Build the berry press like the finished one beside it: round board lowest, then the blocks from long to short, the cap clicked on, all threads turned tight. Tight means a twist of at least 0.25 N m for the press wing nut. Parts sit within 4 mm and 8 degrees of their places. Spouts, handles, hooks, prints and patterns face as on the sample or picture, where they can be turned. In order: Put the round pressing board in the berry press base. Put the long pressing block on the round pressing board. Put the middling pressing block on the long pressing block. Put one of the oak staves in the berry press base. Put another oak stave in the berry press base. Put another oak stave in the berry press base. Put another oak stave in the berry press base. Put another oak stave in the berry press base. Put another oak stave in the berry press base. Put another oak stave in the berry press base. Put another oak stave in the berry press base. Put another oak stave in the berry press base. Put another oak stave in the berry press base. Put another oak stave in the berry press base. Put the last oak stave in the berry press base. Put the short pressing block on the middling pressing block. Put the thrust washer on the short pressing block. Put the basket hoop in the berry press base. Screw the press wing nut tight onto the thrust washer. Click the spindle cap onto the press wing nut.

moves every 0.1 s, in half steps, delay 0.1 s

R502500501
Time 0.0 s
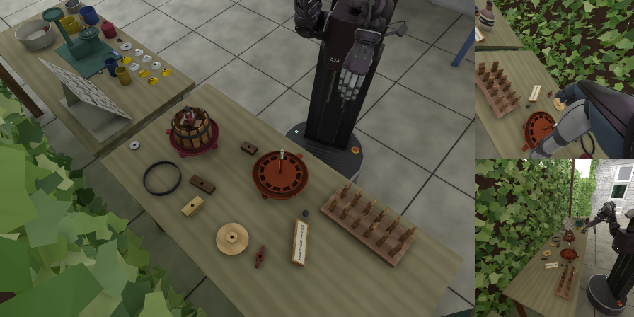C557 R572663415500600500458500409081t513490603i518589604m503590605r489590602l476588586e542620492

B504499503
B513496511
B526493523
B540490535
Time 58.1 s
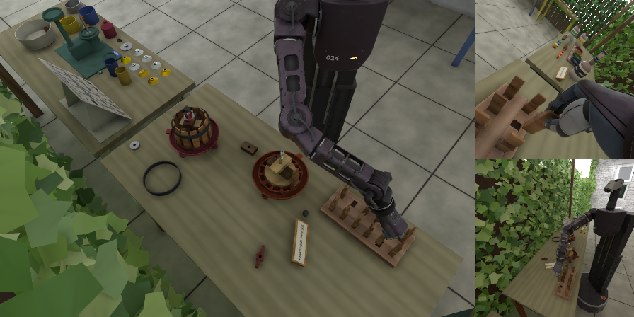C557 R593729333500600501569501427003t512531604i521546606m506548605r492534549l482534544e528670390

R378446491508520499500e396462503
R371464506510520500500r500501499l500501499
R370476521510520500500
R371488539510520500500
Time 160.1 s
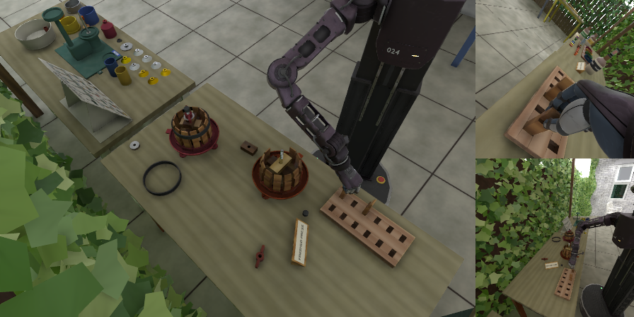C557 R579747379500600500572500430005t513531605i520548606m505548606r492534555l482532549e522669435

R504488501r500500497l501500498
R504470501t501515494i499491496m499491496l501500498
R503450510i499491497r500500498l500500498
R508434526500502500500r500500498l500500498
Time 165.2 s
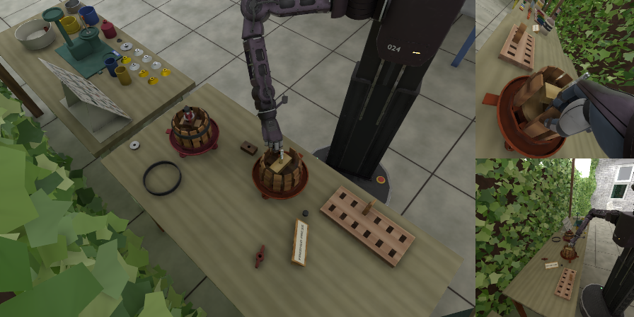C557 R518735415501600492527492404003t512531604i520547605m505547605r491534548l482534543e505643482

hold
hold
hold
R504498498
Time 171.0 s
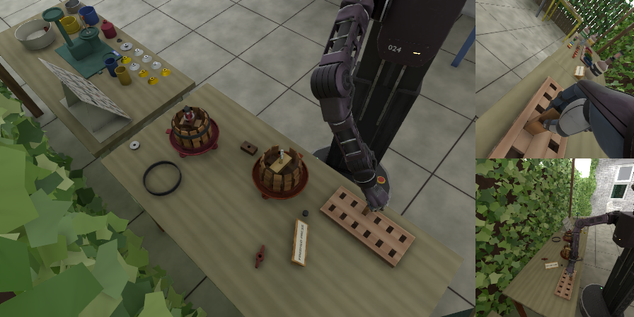C557 R595747363499600500571501430006t513529605i520549606m506548606r492534555l482533550e551648404

Rt501509497i499498499m499496498l500500499
Rt501515494i498496497m499493497r500500498l500500498
Rt502517494i499493497m499492496l501500498
R502490501r500500498l501500498
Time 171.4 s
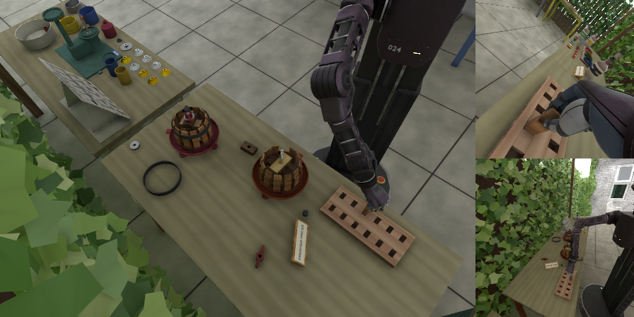C557 R595747363499600500571501430004t513531605i520548606m505547606r492534555l482533549e551648404

R502472501i499492497r500500498l501501498
R500446503r500500498e490452497
R497422508500502500500t501515494r500500498l500500498e482430501
R482410524500510497500
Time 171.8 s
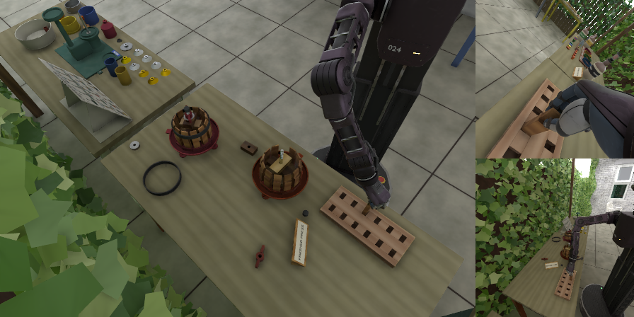C557 R595742363499600500571500430004t513531604i520548605m505547605r492534552l483534547e550643403

R458408551498522496500r500500498l500500498e436414537
R437422578498530496500e409434561
R424442595496536495500e391464585
R418462603498540493500r500501498l500501498e385496606
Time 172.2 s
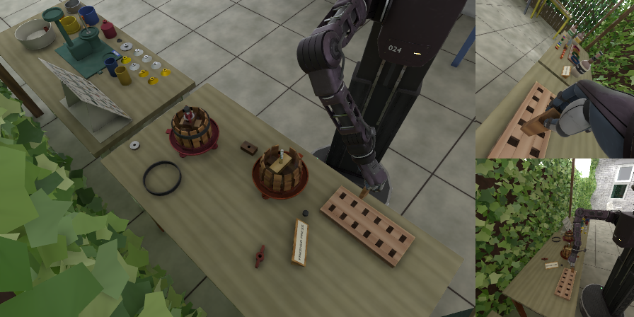C557 R588724372501600499561498421004t513531604i520547605m505547605r492534550l482534545e538627410

R412476607498542493500e385518629
R412484607496540495500e393532652
R412490607495540496500e408544674
R412496604494542495500r499501499l500501500
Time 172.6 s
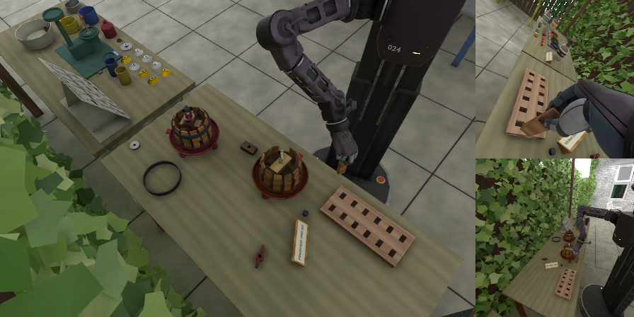C557 R570718392505600495537493407004t513531604i520547605m505547605r492535548l482534543e515629435

R412500601494542495500e459554716
R407506597495542496500e489552727
R399512594495542496500e521536711
R396522576494540498500e533514660
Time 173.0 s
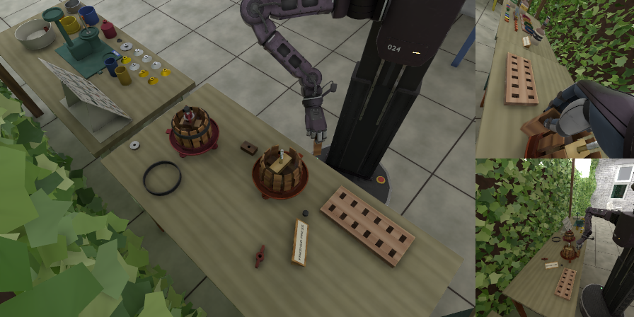C557 R551718412506599489508488401004t513531604i520547605m505547605r491536547l482535543e504639477

R390534547493538499500e525502588
R408540507496532499500e508504522
R440538473496524499500e496516476
R473528464498514499500e491520465
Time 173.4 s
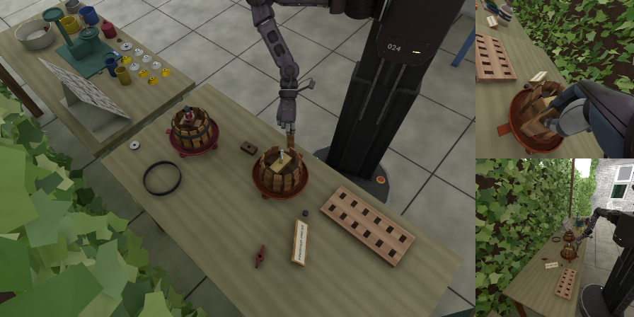C557 R530724423504598483482484403004t513531604i520547605m505547605r491536547l482535543e509641498

R493518477
hold
R504500498
hold
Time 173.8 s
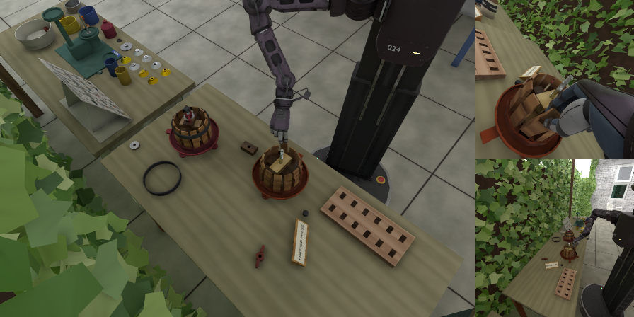C557 R526728418504598482476483404004t513531604i520547605m505547605r491536547l482535543e507644493

hold
R501500498
hold
R501502496502498501500
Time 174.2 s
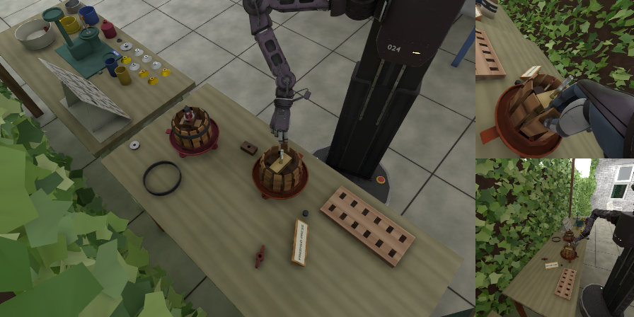C557 R526728418504598482476483404004t513531604i520547605m505547605r491536547l482535543e507644493

R502506491503496502500
R501508488505496504500
R501508493503496502500
R500508497
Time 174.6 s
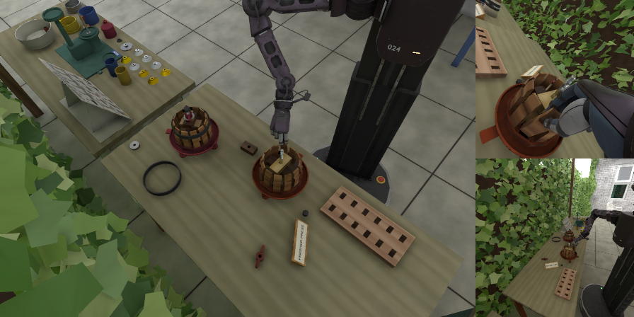C557 R526729417503599484478485404004t513531604i520547605m505547605r491536547l482535543e507645491

R500508503
R498506506
R497506508
R496504505
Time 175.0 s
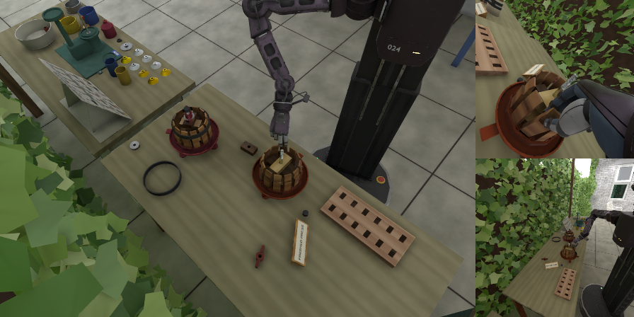C557 R525731417503599484479485403004t513531604i520547605m505547605r491536547l482535543e507645490

R501504498502500501500
R503506492506500502500
R506506489510502503500
R504506488510502503500
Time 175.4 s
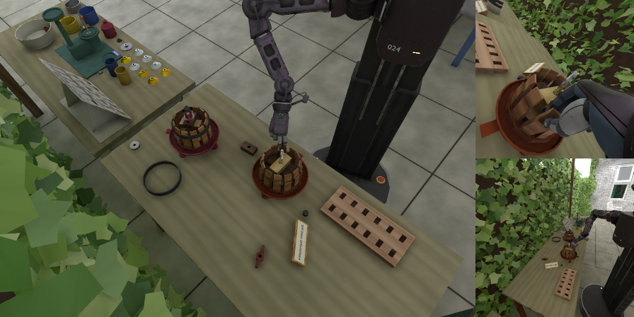C557 R525732417502599486479487403004t513531604i520547605m505547605r491536547l482535543e507646490

R506508489509500505500
R505508491509500505500
R506506492510500503500
R505506491509500502500
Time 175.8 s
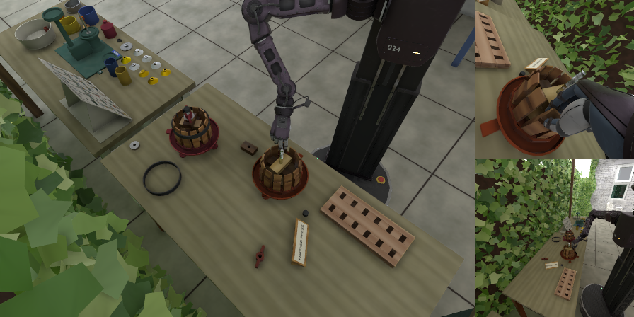C557 R526734416499600493479493403004t513531604i520547605m505547605r491536547l482535543e506647485

R506508492508500503500
hold
hold
hold
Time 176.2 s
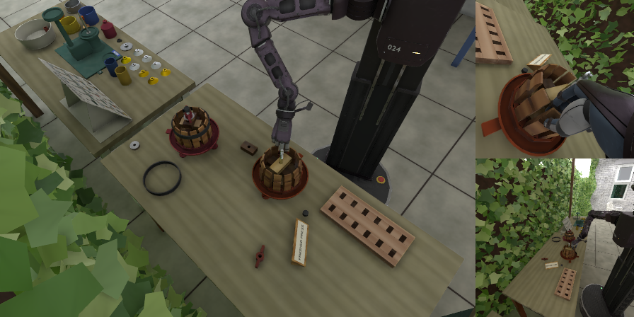C557 R526735414498600498479497402004t513531604i520547605m505547605r491536547l482535543e506647481

hold
hold
R502500497
R501500496
hold
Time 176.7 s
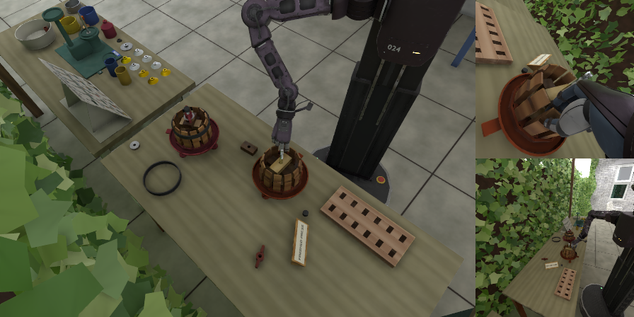C557 R526735414498600498479497402004t513531604i520547605m505547605r491536547l482535543e506647481

R501500498
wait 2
R503502500t500510497i499494498m500494498
Rt500503499i500498499m500498499
Rt500499500i500501500m500501500
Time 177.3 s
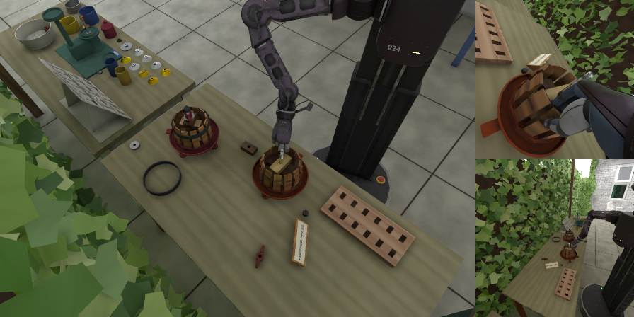C557 R526735414498600498479497402004t512531604i520547605m506547606r491536547l482535543e506647481

Rt500497500i500504500m500504500
R501492498t500495500i500506500m500507500
R501476498t500482499i500518500m500519499r500499504l500500502
R497450500500496500500t500478500i500521501m500520500r500499503l501498504
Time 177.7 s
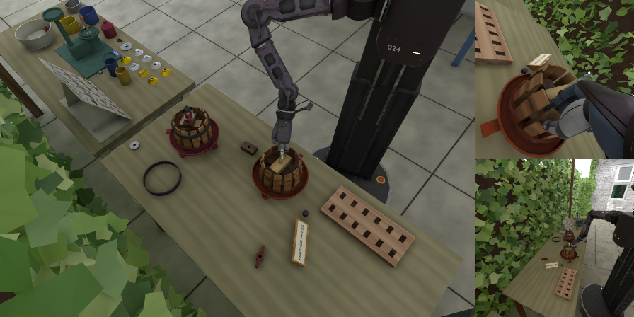C557 R526734414498600498479497402013t512526605i521552605m506552605r491536547l482535543e506647481

R490438503500488500500t500483500i499517500m500517500r500500504l501498505
R484450508501474498500m500508500r500500503l500499503
R480474510501462496500r500500503l500500502
R478488508502454494500
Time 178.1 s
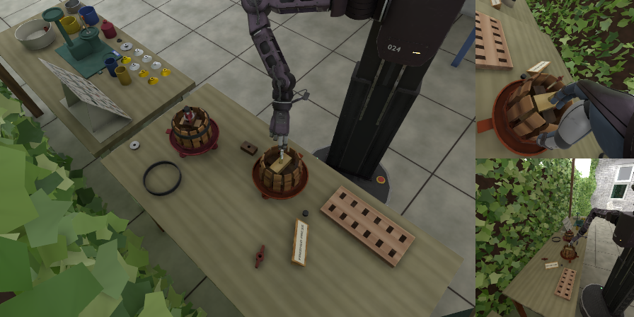C557 R524724415499600498491498400052t512507605i520572605m506572605r491535552l482534548e506642488

R479492507501458496500r500500502l500500501
R481492505500466497500e499484502
R485496506500474497500
R487498507501476496500r500499501l501500501
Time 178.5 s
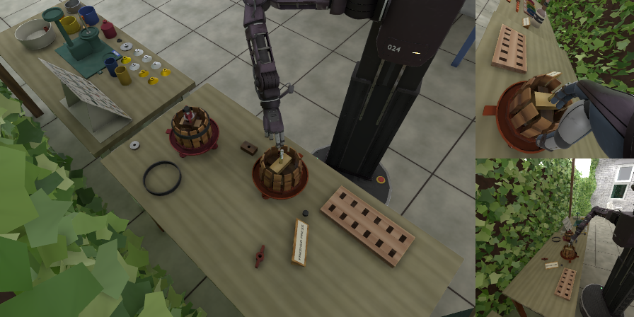C557 R519723417503600498517498402053t512506605i520572605m506572605r491535554l481534549e506638491

R487498507502474497500
R487498507501474498500
R477502517504472495500l500499500
R445512538507466488500
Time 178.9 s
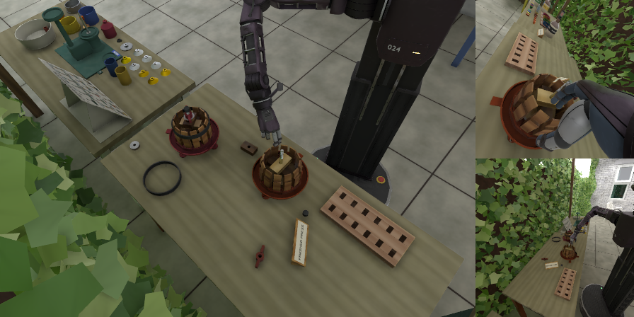C557 R515723418505600500534498406053t512506605i520572605m506572605r491534555l482534550e506637490

R423522554508476483500l500499500
R423534557503516482500e505528509
R437548552505556486500e508528522
R453558547506574489500e510524526
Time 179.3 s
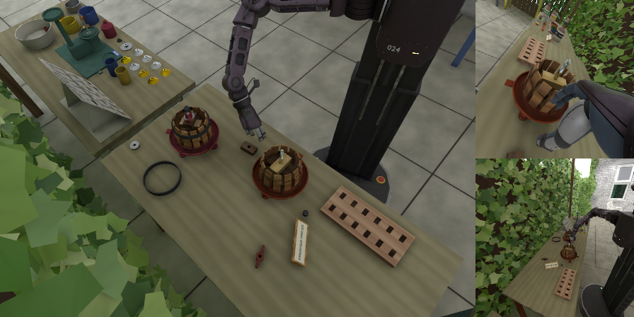C557 R501729429516599504535498406053t512506605i520572605m506572605r491534555l482533550e506641490

R471554534503570492500e510522520
R486544522501554496500e510524520
R493532512501538498500e511524521
R495526509500530500500e509524517
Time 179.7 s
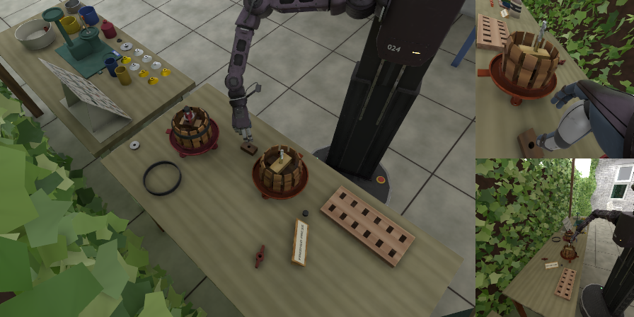C557 R495738435522598498492499400053t512506605i520572605m506572605r491534555l482533550e508646495

R497526508498528499500e509524515
R498526506500528497500e510526513
R498542506500540497500e517540518
R497560508500556497500
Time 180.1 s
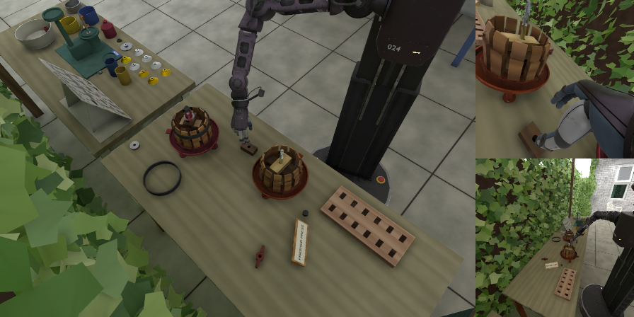C557 R494744436523597493472500404053t512506605i520572605m506572605r491534555l482533550e510650498

R499572512500556497500
R499572507498540499500
R502556504498522499500
R503528500
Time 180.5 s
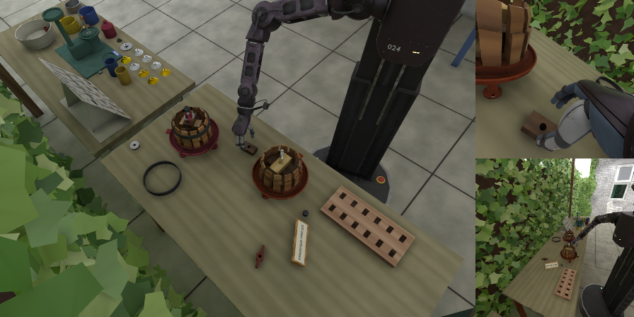C557 R493758438521597485442500418053t512506605i520572605m506572605r491534555l482533550e515663501

hold
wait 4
R501498498
hold
hold
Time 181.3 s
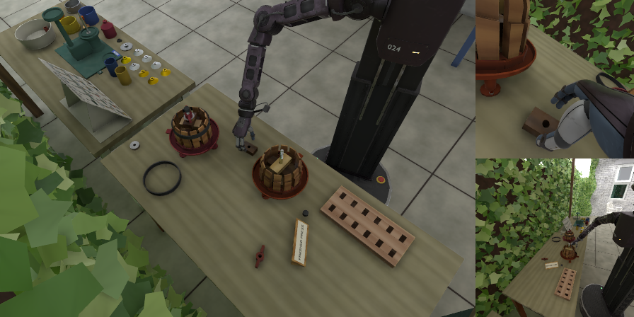C557 R493760438521597485441500419053t512506605i520572605m506572605r491534555l482533550e516666501

hold
R502518501500502500500t500505500i500495500m500495500
R502536501e511538499
R503540500i500495500m500495500
R501532498t500504500i500495500m500495500
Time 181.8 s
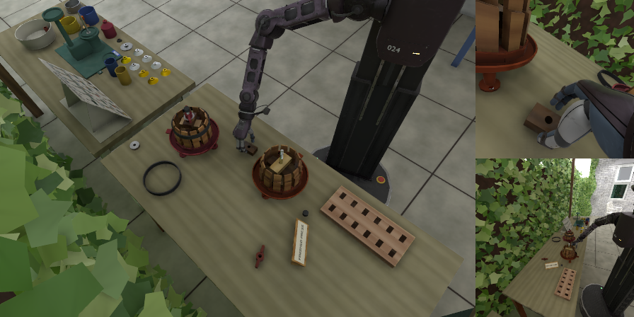C557 R493765438521597484440500420045t512510605i520568605m506568605r491534555l482533550e518670500

R501516498t500504500i500495500m500495500
Rt500504500i500495500m500495500
Rt500504500i500495500m500495500
Rt500504500i500495500m500495500
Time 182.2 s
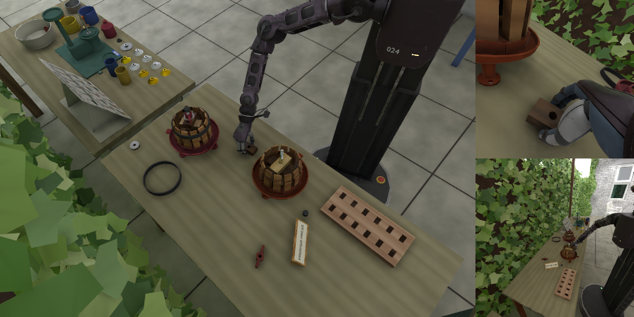C557 R493768438521597484440500420035t512514605i520562605m506562605r491534555l482533550e519674499

Rt501500500i500495500m500495500
Rt501504499i500499499m500498499
Rt501512498i500497499m499496498r500500498l500501499
Rt501520496i499494499m499494498l501500498
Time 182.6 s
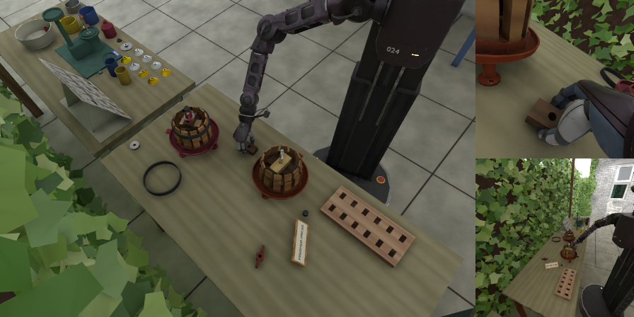C557 R493768438521597484440500420033t513514605i520560605m506559605r491534555l482533550e519674499

Rt501519496i499492499m499493498r500500497
R501492498t501519496i499490498m500491497l501501498
R500482500m500490497r500500498l501500498
R496460495502496501500r500500498
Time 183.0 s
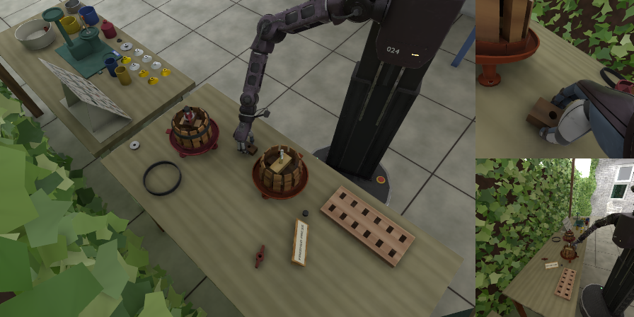C557 R493767438521596484440500420031t513517604i520560605m505560605r491534552l482533547e519674500

R492432484502488501500r500500498l500500498
R487408465500476500500e465430490
R483394447498466499500r500500498l500500498
R486392433500462500500
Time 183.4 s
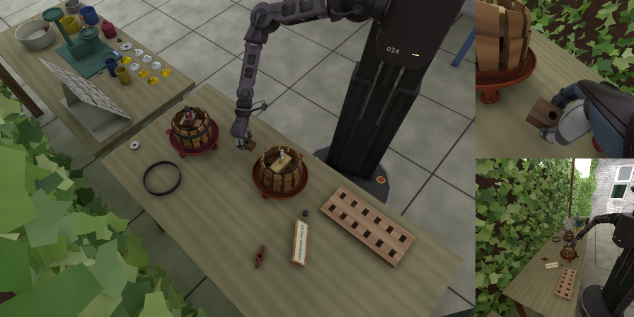C557 R491753433522597487450500413031t513517605i520560605m505560605r492534550l482533545e514663499

R495392425500464500500
R508394421500472500500r500501498l500501499
R521396418500482500500
R535400419
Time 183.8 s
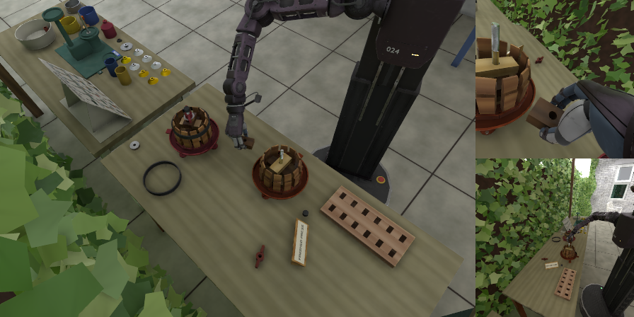C557 R491731419524597492471500404031t513517605i520560605m505560605r492534548l482534544e509652495

R548402421500504500500
R562410429501516498500
R576422440501528498500
R588440452500540500500
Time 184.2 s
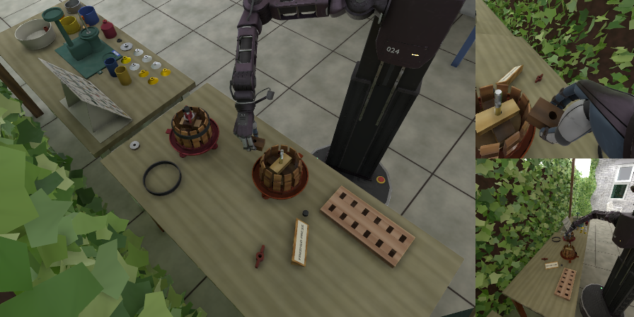C557 R501712404524597492466501406031t513517605i520560605m505560605r492534548l482534543e507648492

R593462468500554500500e500522487
R587484482497558500500e503542480
R565508495497544500500
R540526501497526500500
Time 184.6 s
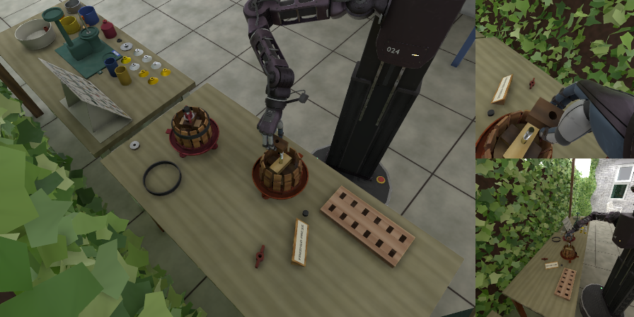C557 R519706398519597484436500423031t513517605i520560605m505560605r492534548l482534543e507652489

R518528503
R508518503
hold
R503502500
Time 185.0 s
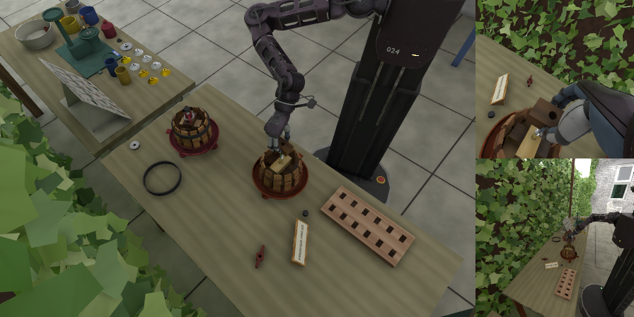C557 R522710399518597482430500428031t513517605i520560605m505560605r492534548l482534543e508657487

hold
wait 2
R501502498498500499500
R501504498497500498500t500518496r500501499l500501499
R502506501
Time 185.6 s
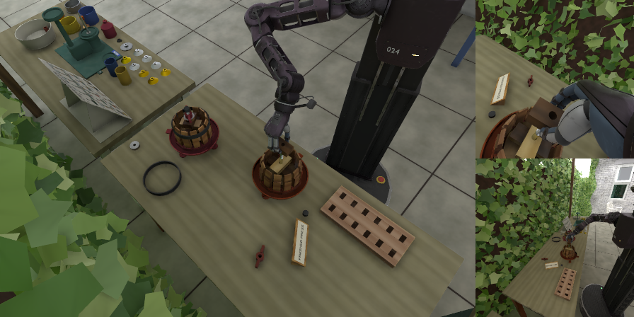C557 R522711398519596481431500428031t513517605i520560605m505560605r492534548l482534543e508657487

R502508501
R503510500
R501510498
R501512498
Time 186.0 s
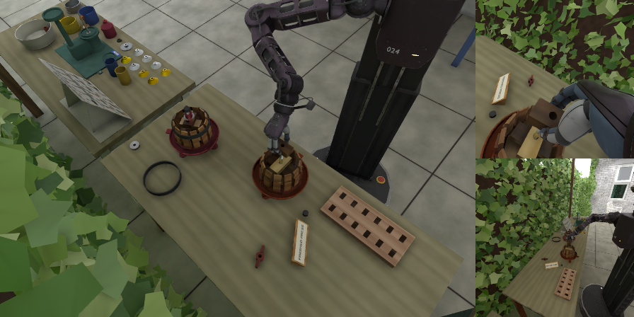C557 R522713398519596481431500428030t512517605i520559605m505560605r492535547l482535542e508658487

R503520500
R503536500
R503554500
R502568501
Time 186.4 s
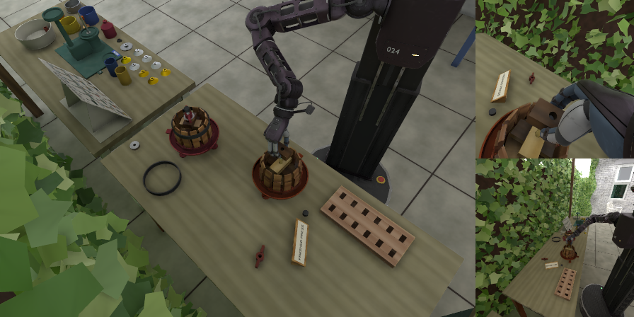C557 R522718398519596481431500428030t512517605i520559605m505560605r492535547l482535542e509660487

R502570501
R503556500t502519496r500501500
R501534498
R503516500
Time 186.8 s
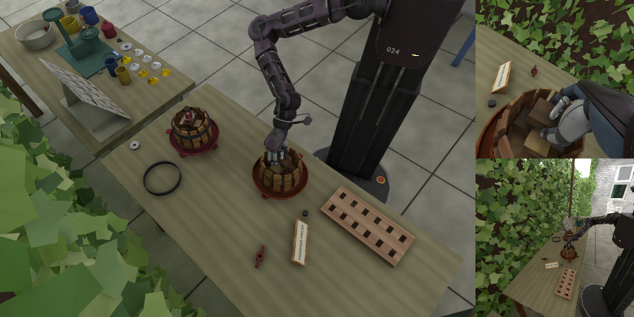C557 R522731398520596481431500428030t512517605i520559605m505560605r492536547l482535542e511667486

hold
hold
hold
R500500500t501510498i499495499m500495499
Rt499500500i500499500m500499500
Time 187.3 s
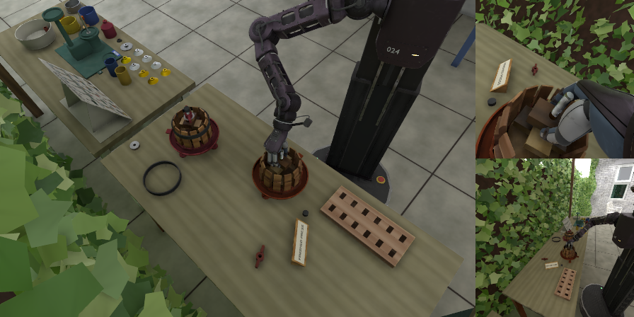C557 R522732398519596481431500428031t512517605i520560605m505560605r492536547l482535542e512668486

Rt500498500i500502500m500502500
Rt500496500i500504500m500504500
Rt501491500i500511500m500511500r500500501l500500501
R501496498t501488500i500513500m500513500r500497503l501498504
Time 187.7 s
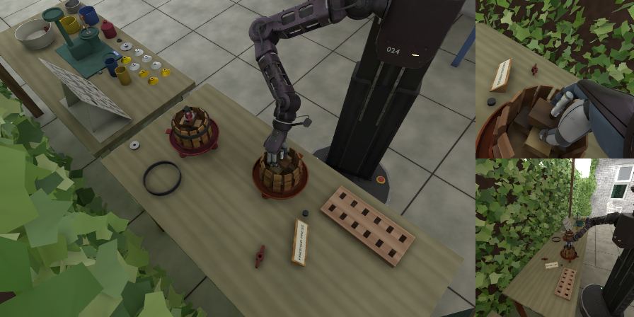C557 R522732399519596481431500428037t512513605i520563605m506563605r492536547l482535542e512668486

R503472500t501492500r500498505l500499503
R496446505r500499503l501498505
R473442532502512501500i500501500r500500502
R445456561503526502500t500501500r500501503l500499503
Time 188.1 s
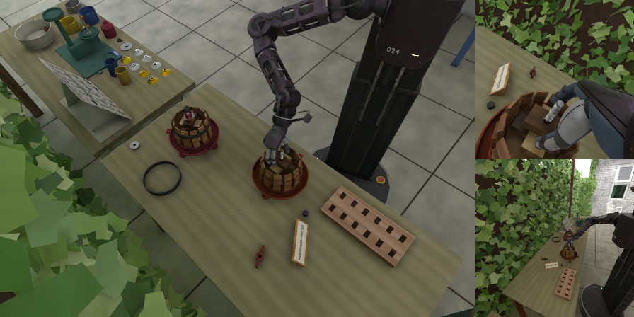C557 R521726399519596480430499428058t513504605i520574605m506574605r492534551l482533547e511665487

R424480585505536504500
R419496589505538504500r500500503l500500501
R431494573505530504500
R452484552503520502500l501500501
